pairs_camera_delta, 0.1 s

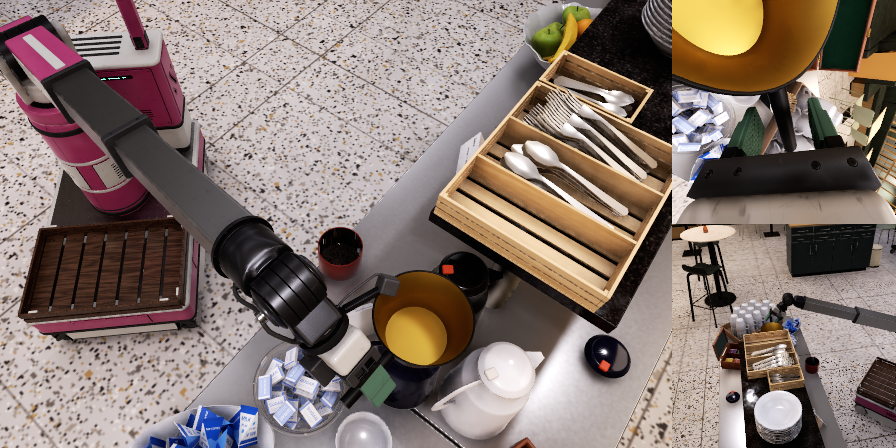R 41 209 668, 52 72 46, 53 15 -83, 55. Camera 950, 0 -53 -85

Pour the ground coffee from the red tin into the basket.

position x=-20 y=-32 z=-2 rotation rx=+1.6 ry=+3.6 rz=+3.1
